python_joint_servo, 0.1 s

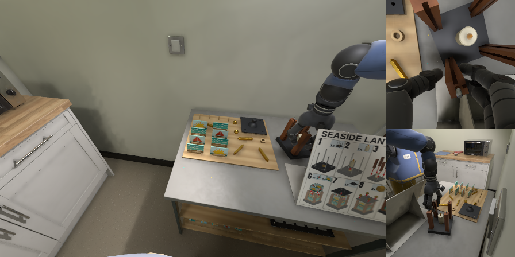R joints 123 42 -128 114 -70 12 -116, 715 -293 109, 5 -7 -100, 5 -100 7, 28, tips 0 -26 177, 15 25 178, -15 24 178. Torso joints 589. Base. Camera 135 20 611, 70 24 -68, 32 -95 -1
arm.servo_j([2.153, 0.729, -2.236, 1.995, -1.216, 0.209, -2.029])
arm.gripper.move(0.028)
arm.move_thumb(0.000, -0.026, 0.177)
arm.move_index(0.015, 0.025, 0.178)
arm.move_middle(-0.015, 0.024, 0.178)
torso.move(0.589)
base.move(0.000, 0.000, 0.000)

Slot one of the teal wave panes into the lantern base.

arm.servo_j([2.199, 0.731, -2.219, 1.993, -1.251, 0.259, -2.038])
arm.move_thumb(0.000, -0.026, 0.176)
